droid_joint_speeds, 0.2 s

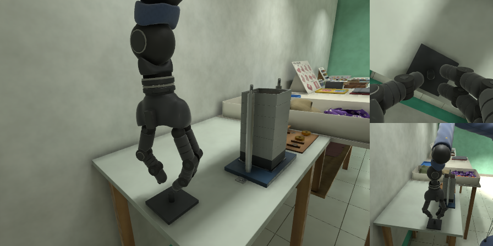R joints 108 13 -125 90 -60 19 -11, 815 -7 66, -3 0 -100, -100 5 3, 22, tips 0 -23 176, 15 22 178, -15 21 178. Torso joints 658. Camera 658 305 286, 34 -90 -29, -94 -33 -6

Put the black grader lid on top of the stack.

[-0.10, -0.01, -0.02, -0.04, 0.04, -0.08, -0.02, 0.91, 0.000, 0.013, 0.000, 0.000, -0.017, 0.000, 0.000, -0.017, -0.005, 0.000]
